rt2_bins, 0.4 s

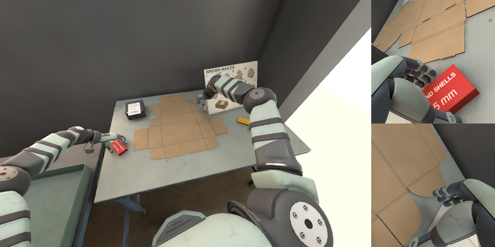R 662 -372 870, -11 0 -99, 99 -4 -11, 81, tips 13 -10 103, 18 89 104, 3 90 105, -11 90 102. L 606 172 803, -18 -8 -98, -41 91 0, 67, tips 13 1 105, 18 -80 105, 3 -79 105, -11 -80 102. Base. Head -23 48. Camera 128 -31 1409, 61 -26 -75, -39 -92 0

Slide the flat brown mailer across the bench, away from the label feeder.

0 128 128 128 128 128 128 0 128 128 128 128 128 128 128 128 128 128 128 128 133 116 159 133 126 145 4 128 134 128 128 124 128 128 122 128 128 122 128 128 128 128 128 128
